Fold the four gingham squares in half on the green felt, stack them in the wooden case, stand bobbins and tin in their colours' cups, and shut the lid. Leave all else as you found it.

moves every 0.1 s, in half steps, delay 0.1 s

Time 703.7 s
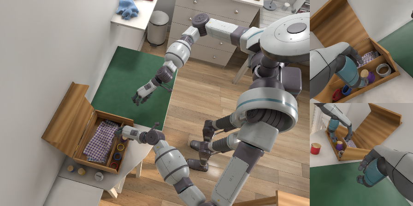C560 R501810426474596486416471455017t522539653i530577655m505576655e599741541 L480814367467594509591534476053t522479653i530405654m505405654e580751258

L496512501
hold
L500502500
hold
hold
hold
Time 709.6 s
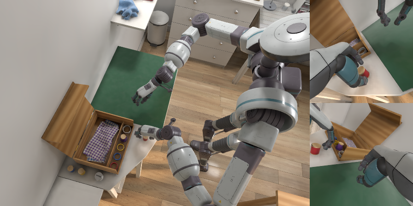C560 R501810426474596486416471455017t522539653i530577655m505576655e599741541 L512821371490599503596510475040t522472653i530411654m505411654e583748255

Lt500490500i500511500m500511500
Lt500500499i501500500m500501500
Lt500498499i500501500m500500499
Lt500493498i500502499
Li499505499m501502499
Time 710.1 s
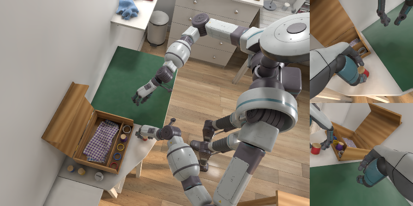C560 R501810426474596486416471455017t522539653i530577655m505576655e599741541 L512821371490599503596510475028t522465653i530417654m505417654e583748255

Lt500493499i500505499m501503500
Li500506499
Lt501493499m500504500
Lt501492498m500504499
hold
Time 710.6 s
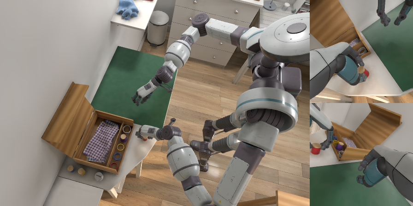C560 R501810426474596486416471455017t522539653i530577655m505576655e599741541 L512821371490599503596510475026t521465653i530418654m506418655e583748255

hold
hold
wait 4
L500494500
L499486499
L497476497
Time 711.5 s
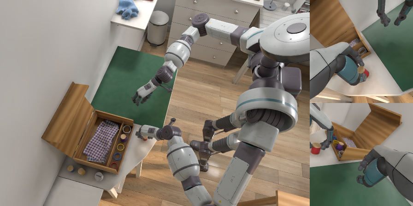C560 R501810426474596486416471455017t522539653i530577655m505576655e599741541 L512820371490599503596510475026t522465653i530418654m506418654e582748255

L496472496
L491474492
L487478485
L481482476500500503500
L474484469
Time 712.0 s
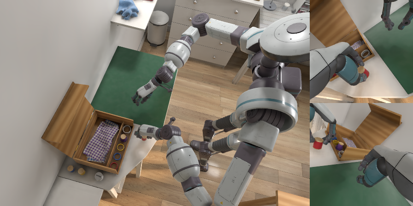C560 R501810426474596486416471455017t522539653i530577655m505576655e599741541 L510814368489599503596511475026t522465653i530418654m506418654e582743253

L467488462500500503500
L462488458501500504500
L462492455
L462494455
L462496458500500503500
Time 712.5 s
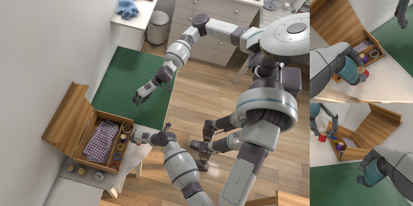C560 R501810426474596486416471455017t522539653i530577655m505576655e599741541 L501811357487599503596513475026t522465653i530418654m506418654e583733248

L464496460501500504500
L465498461501500504500
L467498462501500504500
L467498462501500504500
L467498462
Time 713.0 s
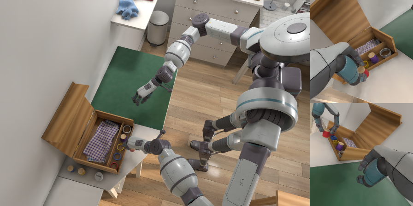C560 R501810426474596486416471455017t522539653i530577655m505576655e599741541 L492811348484599504595517475026t522465653i530418654m506418654e585727245

L464498463500500503500
L464498463501500504500
L465500464501500504500
L465500464
L465500464500500503500e497484497
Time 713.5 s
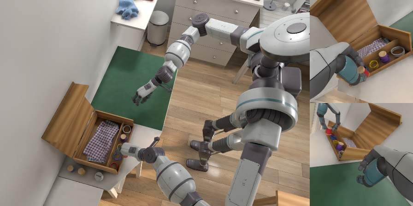C560 R501810426474596486416471455017t522539653i530577655m505576655e599741541 L483811338482598505595519475026t522465653i530418654m506418654e585723244

L463500464500500506500e497484497
L463500467
L463502467
L461504468500498503500
L463508472
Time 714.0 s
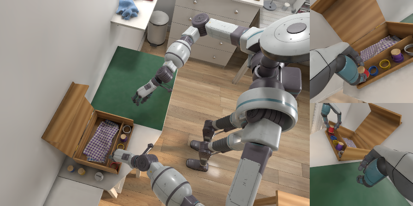C560 R501810426474596486416471455017t522539653i530577655m505576655e599741541 L473811329479598505594522475026t522465653i530418654m506418654e585721244

L470512479500500503500
L478512482
L488514489501500501500
L493512496
hold
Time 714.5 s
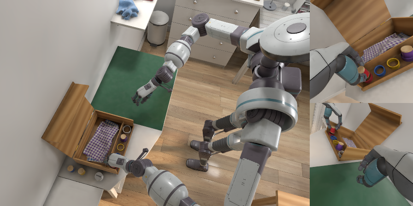C560 R501810426474596486416471455017t522539653i530577655m505576655e599741541 L468814326478597506594523475026t522465653i530418654m506418654e584723245

hold
L500500500
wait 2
L501500499
L503502497
L504502496
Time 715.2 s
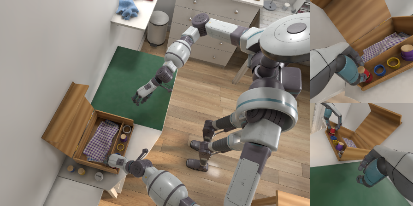C560 R501810426474596486416471455017t522539653i530577655m505576655e599741541 L468814325477597506594523475026t522465653i530418654m506418654e584723244

L503504497
L501504499
L500508500
L500508500
L500508500
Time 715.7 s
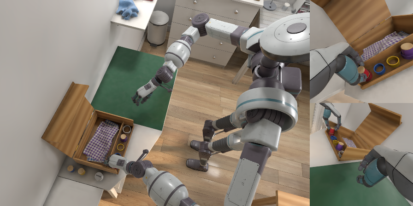C560 R501810426474596486416471455017t522539653i530577655m505576655e599741541 L468816325477597506594523475026t522465653i530418654m506418654e584724245

L500506500
L500506500
L500506500
L500506500
L500506500
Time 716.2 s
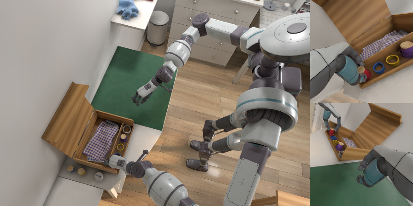C560 R501810426474596486416471455017t522539653i530577655m505576655e599741541 L468818325477597506594523475026t522465653i530418654m506418654e584725245

hold
hold
hold
Lt501496499i500502499m500502499
Lt499500500i500501500m500501500
Lt500501500i500499500m500499500
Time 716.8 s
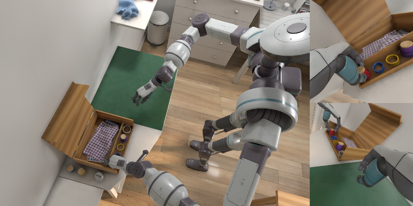C560 R501810426474596486416471455017t522539653i530577655m505576655e599741541 L468818325477597506594523475027t522465653i530417654m506418654e584725245

hold
Lt500501500i500499500m500498500
Li500498500m500498500
Lt500502500i500497500m500497500
Li500498500m500498500
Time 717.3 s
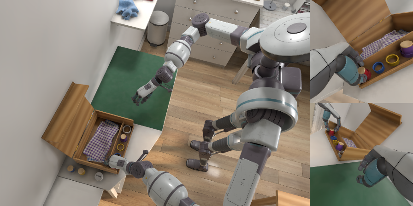C560 R501810426474596486416471455017t522539653i530577655m505576655e599741541 L468818325477597506594523475031t522467653i530415655m506415655e584725245

Lt500502500i499500500
Li500501500
Lt500501500
L503498500
L503496500
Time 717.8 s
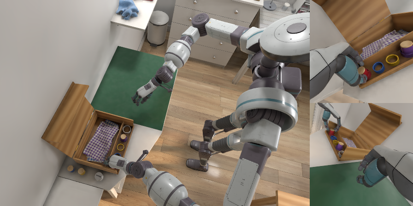C560 R501810426474596486416471455017t522539653i530577655m505576655e599741541 L469818325477597506594523475034t521469653i530415655m506414655e584725245

L500494500
L500492500
L500488500t500501500
L500484500
L499480501
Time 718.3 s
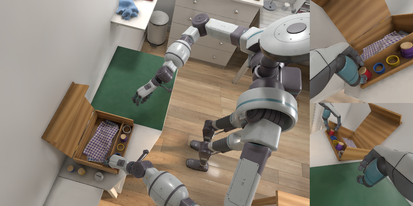C560 R501810426474596486416471455017t522539653i530577655m505576655e599741541 L469815325477597506594523475034t521469653i530415655m506414655e585723244

L499478501
L499476501
L497478500499500499500
L497478500
L499482501500500497500
